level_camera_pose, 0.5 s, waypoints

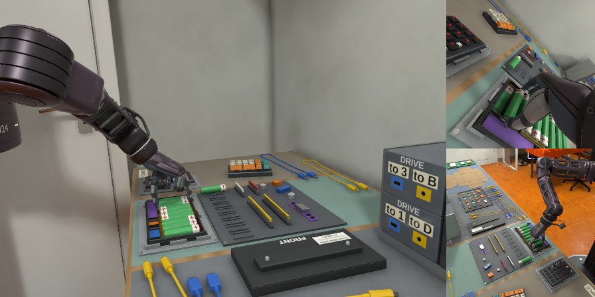R -130 267 700, -1 100 0, 97 1 25, 43, tips 13 3 105, 12 78 105, 5 38 53, -8 36 47, -18 34 43. Base. Camera 290, -1 22 98, 100 5 0
R467567425499600500597501525043t500500500i500500500m500500500r500500500l500500500 B500500500

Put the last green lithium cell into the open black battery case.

R476561433499600500597501525049t500495500i500503500m500498506r500499503l500499504
